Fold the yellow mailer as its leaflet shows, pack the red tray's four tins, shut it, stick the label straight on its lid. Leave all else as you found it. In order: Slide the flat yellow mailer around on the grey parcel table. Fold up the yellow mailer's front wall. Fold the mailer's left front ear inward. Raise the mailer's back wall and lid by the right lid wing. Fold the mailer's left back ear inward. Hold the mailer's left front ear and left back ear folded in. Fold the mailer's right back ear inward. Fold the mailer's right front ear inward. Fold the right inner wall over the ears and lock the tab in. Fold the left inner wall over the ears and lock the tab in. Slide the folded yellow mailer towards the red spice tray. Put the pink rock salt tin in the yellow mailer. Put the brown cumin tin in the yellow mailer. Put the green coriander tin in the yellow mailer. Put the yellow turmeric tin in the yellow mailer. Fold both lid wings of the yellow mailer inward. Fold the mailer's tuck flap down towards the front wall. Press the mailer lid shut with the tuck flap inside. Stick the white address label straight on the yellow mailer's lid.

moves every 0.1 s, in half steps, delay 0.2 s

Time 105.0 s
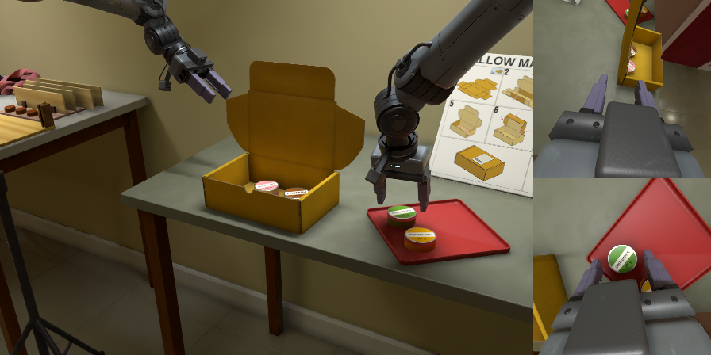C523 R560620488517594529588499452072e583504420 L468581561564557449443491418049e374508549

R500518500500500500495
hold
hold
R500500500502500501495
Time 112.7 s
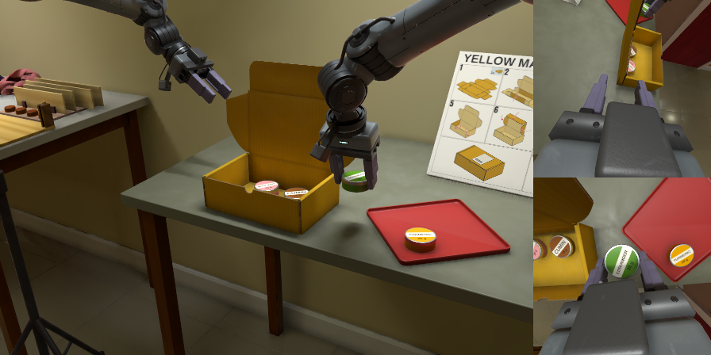C523 R534605489517594530587500451054e582505424 L468581561564557449443491418049e375508549

R409500549e438562578
R411500547e428558574
R411498547e418564558
R408500548e404574533
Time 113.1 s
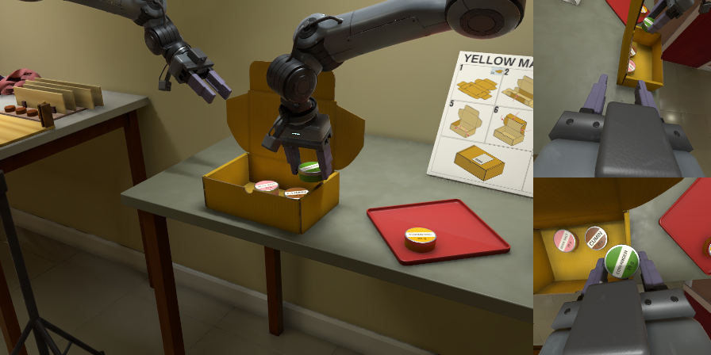C523 R514604499517594530587500451054e571518441 L468581561564557449443491418049e375508548

R408502548e393578514
R412506546e397566506
R429528536e434532517
R448556525
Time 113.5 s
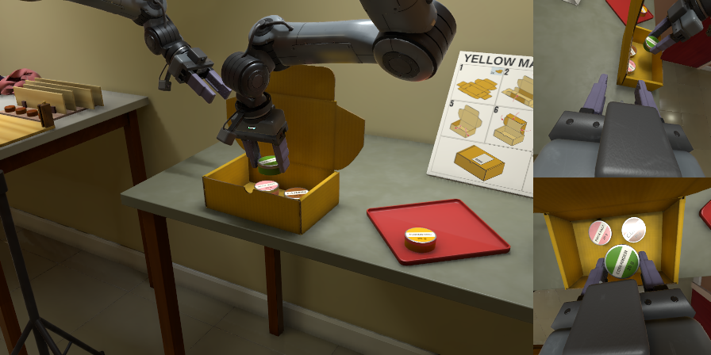C523 R493605510517594530587500451054e550533449 L468581561564557449443491418049e375508549

R475580516
R495592506
R506572499
R506544499502498501512e502488517
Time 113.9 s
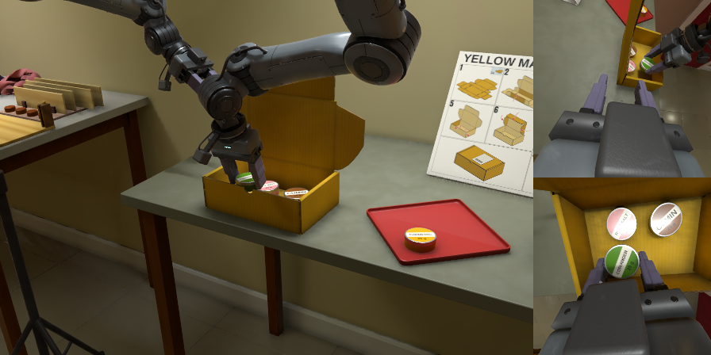C523 R483619515518594529587499451054e540536456 L468581561564557449443491418049e375508549

R504522501
hold
hold
hold
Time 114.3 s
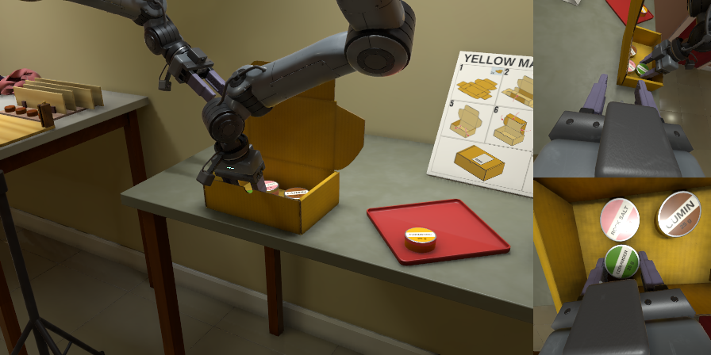C523 R484627515517594530587500451054e540533460 L468581561564557449443491418049e375508548

hold
hold
hold
R498454499
R500408497499500502500e510514470
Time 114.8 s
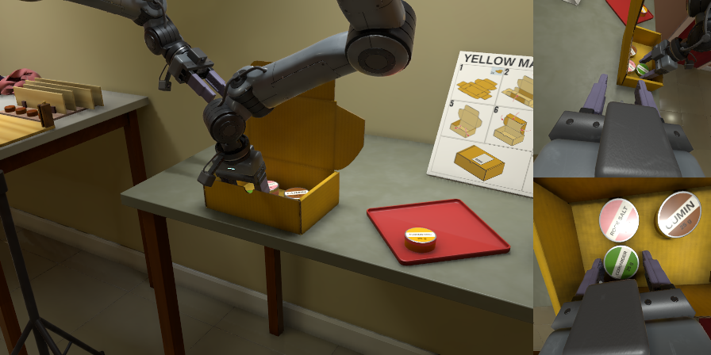C523 R484627515517594530587500451066e540533460 L468581561564557449443491418049e375508549

R512398494e501524456
R530410488e488538433
R559446469e510530415
R587484453e553502417
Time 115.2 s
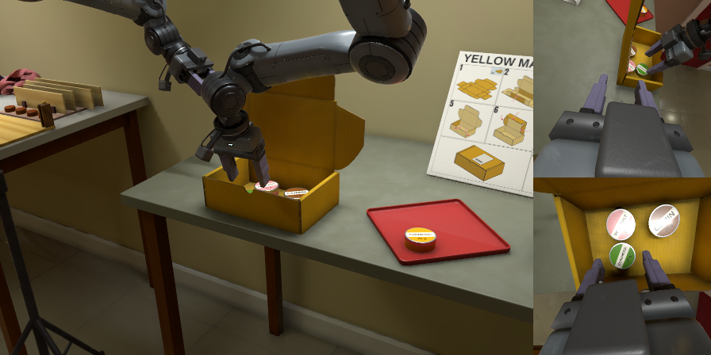C523 R485612514516594530587501452066e542536454 L468581561564557449443491418049e374508549

R600500448e587470433
R599502450e595448445
R596502450e594438446
R595502449e586432440
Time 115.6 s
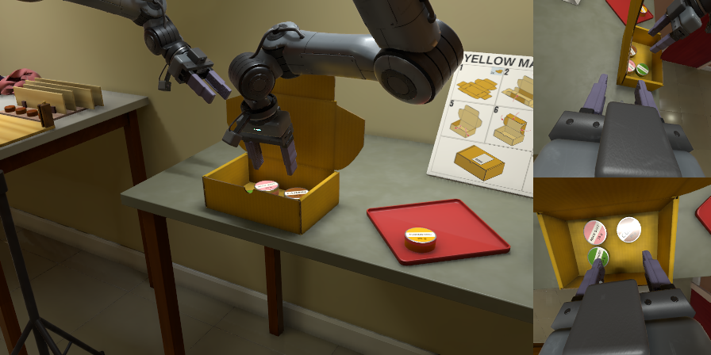C523 R501605506516594530587500451066e552537437 L468581560564557449443491418049e374508549

R595504449e576428437
R593504451e566428434
R594508453e553432435
R595514455e540436435
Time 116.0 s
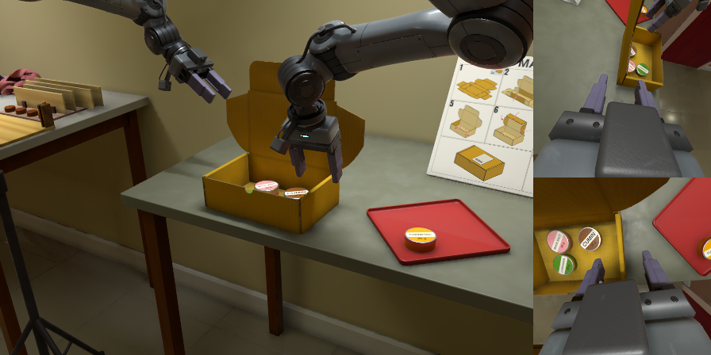C523 R522605494516594529587500451066e571522424 L468581561564557449443491418049e375508548

R597518456501500498500e530442438
R592520452501500498503e522448441
R583522441e515452444
R574526430500500500506
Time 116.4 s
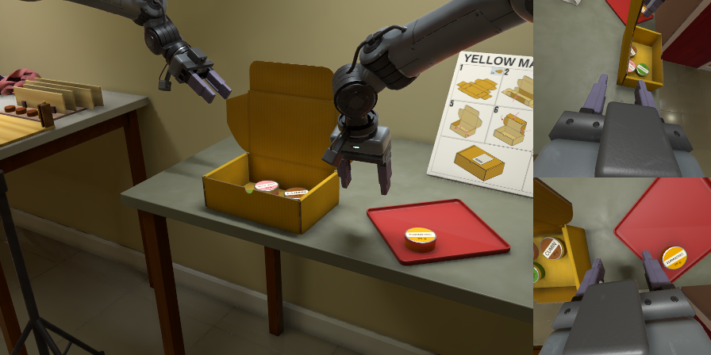C523 R543608484517594530587500451066e580508410 L468581561564557449443491418049e375508548

R556540430
R539548436
R518532463
R506510489
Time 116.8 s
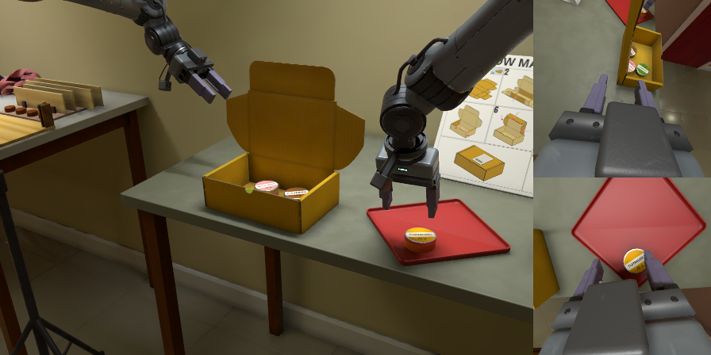C523 R560615470517594530587500451072e582500399 L468581560564557449443491418049e375508548

hold
hold
hold
hold
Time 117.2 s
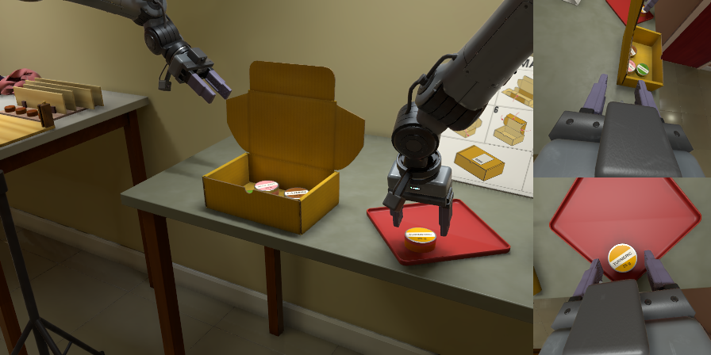C523 R562619465517594530587500451072e582499397 L468581561564557449443491418049e375508549

hold
R499514502500500500495
R500530500
R500536500
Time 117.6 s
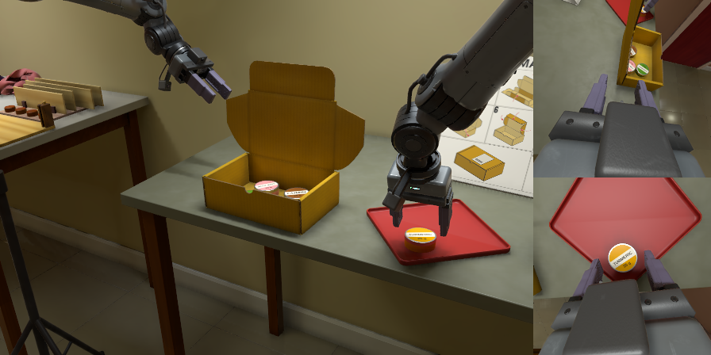C523 R562619465517594530587500451072e582499397 L468581561564557449443491418049e375508549

R500532500
R500518500500500500495
R500506500
hold
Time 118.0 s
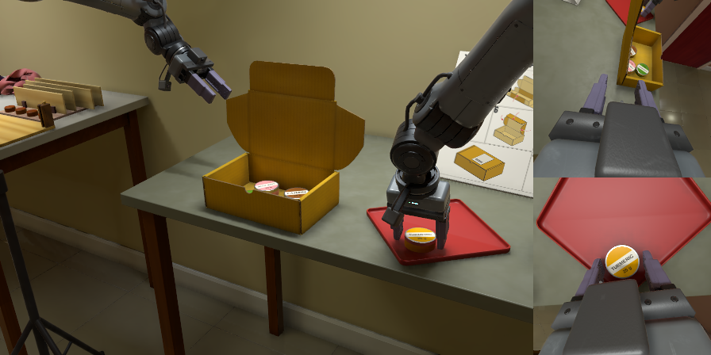C523 R562626465517594530587500451062e580504399 L468581561564557449443491418049e375508549

R500500500500500500495
hold
R500498500500500500495
hold
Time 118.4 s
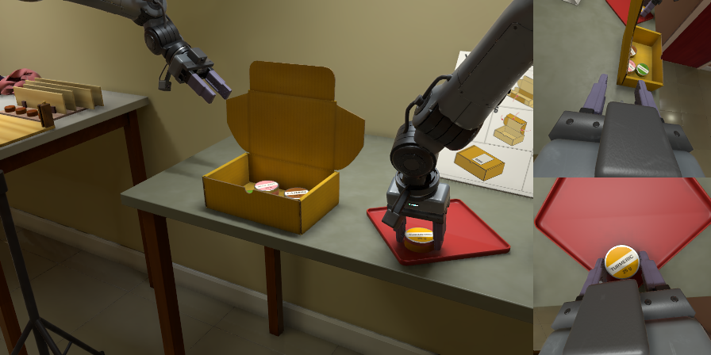C523 R562627465517594530587500451057e580505399 L468581561564557449443491418049e375508549

R502500501500500500495
hold
R500500500500500500495
hold
